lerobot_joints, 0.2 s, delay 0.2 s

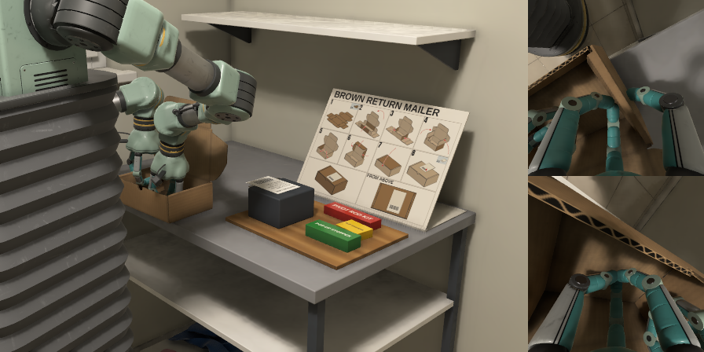R joints 61 12 -98 76 79 -65 13, 499 30 16, 13 24 -96, 21 94 26, 0, tips 0 -4 144, 5 5 145, -5 4 146. L joints 40 8 -38 70 73 -129 -25, 529 133 41, -3 7 -100, 22 97 6, 13, tips 0 25 144, 7 -8 138, -4 -7 137. Torso joints 457. Base. Camera -700 -956 592, 82 48 -31, 51 -86 1
{"right_j1.pos": 61.4, "right_j2.pos": 11.8, "right_j3.pos": -97.9, "right_j4.pos": 76.4, "right_j5.pos": 79.2, "right_j6.pos": -65.2, "right_j7.pos": 13.0, "right_grip.pos": 0, "right_thumb_x.pos": 0.0, "right_thumb_y.pos": -4.3, "right_thumb_z.pos": 143.7, "right_index_x.pos": 5.1, "right_index_y.pos": 4.9, "right_index_z.pos": 144.7, "right_middle_x.pos": -5.1, "right_middle_y.pos": 3.8, "right_middle_z.pos": 145.6, "left_j1.pos": 40.0, "left_j2.pos": 8.5, "left_j3.pos": -38.0, "left_j4.pos": 70.3, "left_j5.pos": 73.1, "left_j6.pos": -128.7, "left_j7.pos": -25.1, "left_grip.pos": 9, "left_thumb_x.pos": 0.0, "left_thumb_y.pos": 25.0, "left_thumb_z.pos": 143.5, "left_index_x.pos": 6.9, "left_index_y.pos": -7.5, "left_index_z.pos": 138.1, "left_middle_x.pos": -4.1, "left_middle_y.pos": -7.1, "left_middle_z.pos": 136.7, "t1.pos": 457.2, "forward.pos": 0.0, "left.pos": 0.0, "turn_left.pos": 0.0}

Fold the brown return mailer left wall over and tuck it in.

{"right_j1.pos": 60.8, "right_j2.pos": 11.4, "right_j3.pos": -98.0, "right_j4.pos": 75.2, "right_j5.pos": 79.6, "right_j6.pos": -64.8, "right_j7.pos": 12.0, "right_grip.pos": 17, "right_thumb_x.pos": 0.0, "right_thumb_y.pos": 13.7, "right_thumb_z.pos": 132.3, "right_index_x.pos": -18.8, "right_index_y.pos": -10.7, "right_index_z.pos": 125.0, "right_middle_x.pos": 22.9, "right_middle_y.pos": -12.8, "right_middle_z.pos": 122.4, "left_j1.pos": 40.1, "left_j2.pos": 8.4, "left_j3.pos": -38.1, "left_j4.pos": 67.6, "left_j5.pos": 72.3, "left_j6.pos": -126.5, "left_j7.pos": -27.5, "left_grip.pos": 0, "left_thumb_x.pos": 0.0, "left_thumb_y.pos": 7.0, "left_thumb_z.pos": 136.4, "left_index_x.pos": 1.1, "left_index_y.pos": -0.9, "left_index_z.pos": 134.9, "left_middle_x.pos": 0.0, "left_middle_y.pos": 0.6, "left_middle_z.pos": 134.1, "t1.pos": 456.4, "forward.pos": 0.1, "left.pos": 0.2, "turn_left.pos": 0.0}
